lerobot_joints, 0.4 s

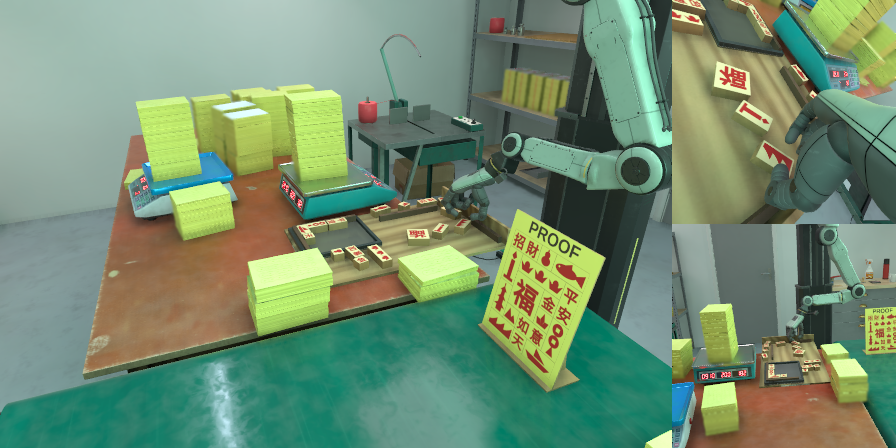R joints 97 -36 125 20 -57 -35, 127 -237 828, 0 0 -100, 37 -93 0, 20, tips 22 29 129, 23 83 131, 8 52 89, -13 49 80. Torso joints 739. Base. Camera 1111 614 1439, -48 -76 -44, -83 55 -4
{"j1.pos": 96.9, "j2.pos": -36.0, "j3.pos": 124.8, "j4.pos": 20.1, "j5.pos": -57.0, "j6.pos": -35.2, "grip.pos": 17, "thumb_x.pos": 22.1, "thumb_y.pos": 28.9, "thumb_z.pos": 128.6, "index_x.pos": 22.7, "index_y.pos": 83.3, "index_z.pos": 130.7, "middle_x.pos": 8.2, "middle_y.pos": 52.1, "middle_z.pos": 89.2, "ring_x.pos": -13.4, "ring_y.pos": 48.7, "ring_z.pos": 79.6, "t1.pos": 739.4, "forward.pos": 0.0, "left.pos": 0.0, "turn_left.pos": 0.0}

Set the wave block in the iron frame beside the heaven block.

{"j1.pos": 96.6, "j2.pos": -35.6, "j3.pos": 124.4, "j4.pos": 20.1, "j5.pos": -57.0, "j6.pos": -35.0, "grip.pos": 17, "thumb_x.pos": 22.2, "thumb_y.pos": 28.7, "thumb_z.pos": 128.6, "index_x.pos": 22.7, "index_y.pos": 83.4, "index_z.pos": 130.6, "middle_x.pos": 8.2, "middle_y.pos": 52.1, "middle_z.pos": 89.3, "ring_x.pos": -13.3, "ring_y.pos": 48.9, "ring_z.pos": 79.0, "t1.pos": 739.4, "forward.pos": 0.0, "left.pos": 0.0, "turn_left.pos": 0.0}
